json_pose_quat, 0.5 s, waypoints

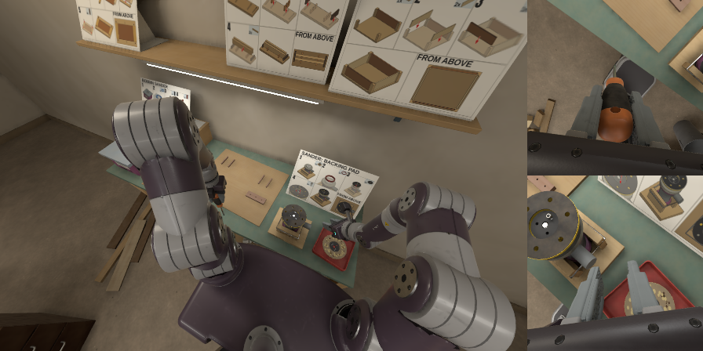R 413 -109 208, 38 43 -82, 74 -67 -1, 32. L 251 345 365, 1 0 -100, 41 -91 0, 33. Base. Camera 10 32 973, 55 25 -80, 42 -91 0
{"right": {"position": [0.413, -0.109, 0.208], "rotation": [0.126, -0.873, -0.383, -0.273], "gripper": 0.032}, "left": {"position": [0.251, 0.345, 0.365], "rotation": [0.001, -0.978, -0.208, -0.003], "gripper": 0.033}, "base": [0.000, 0.000, 0.000]}

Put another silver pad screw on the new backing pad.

{"right": {"position": [0.409, -0.181, 0.132], "rotation": [0.103, -0.898, -0.323, -0.280]}, "left": {"position": [0.251, 0.344, 0.365], "rotation": [0.002, -0.978, -0.208, -0.003], "gripper": 0.000}}
